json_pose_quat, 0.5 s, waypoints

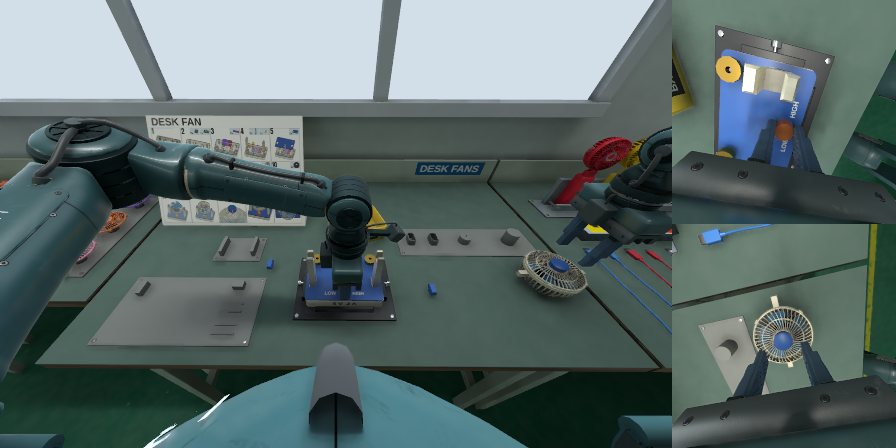R 409 -479 113, 0 0 -100, -100 -1 0, 46. L 366 -18 53, 1 0 -100, -100 1 -1, 24. Base. Head 0 42. Camera 111 0 448, 75 0 -67, 0 -100 0
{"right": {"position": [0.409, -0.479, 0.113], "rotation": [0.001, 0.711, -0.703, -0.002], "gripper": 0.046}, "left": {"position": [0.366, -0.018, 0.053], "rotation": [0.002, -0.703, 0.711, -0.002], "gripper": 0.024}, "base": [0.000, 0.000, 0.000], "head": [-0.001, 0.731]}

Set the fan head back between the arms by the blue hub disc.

{"right": {"position": [0.411, -0.479, 0.081], "rotation": [0.004, 0.708, -0.706, -0.005]}, "left": {"position": [0.366, -0.018, 0.056], "rotation": [0.001, -0.706, 0.708, -0.001], "gripper": 0.012}, "head": [-0.001, 0.730]}
